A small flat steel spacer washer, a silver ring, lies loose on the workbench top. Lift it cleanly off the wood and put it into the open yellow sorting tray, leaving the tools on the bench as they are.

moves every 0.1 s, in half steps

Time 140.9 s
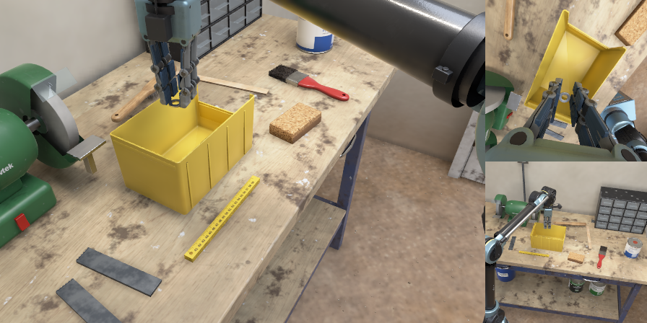C541 R469597408500600499596500471023

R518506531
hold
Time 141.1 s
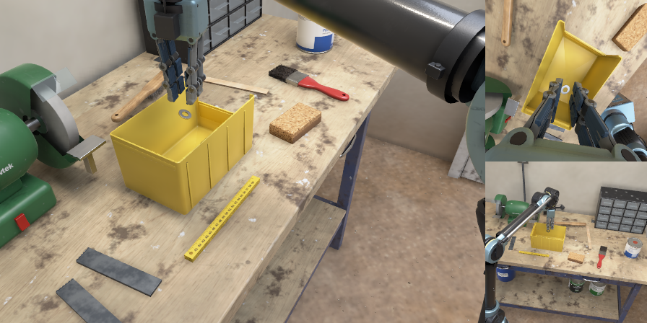C541 R470598410500600499596500471022

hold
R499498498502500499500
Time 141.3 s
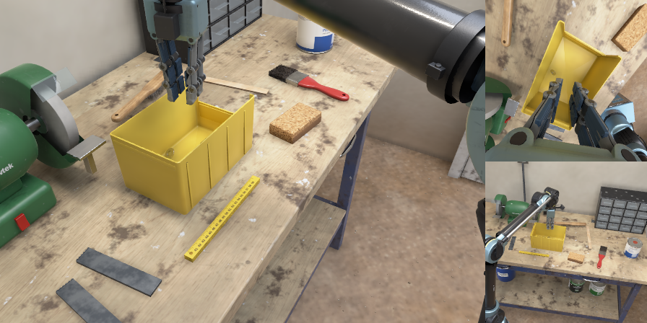C541 R470598410500600499596500471022

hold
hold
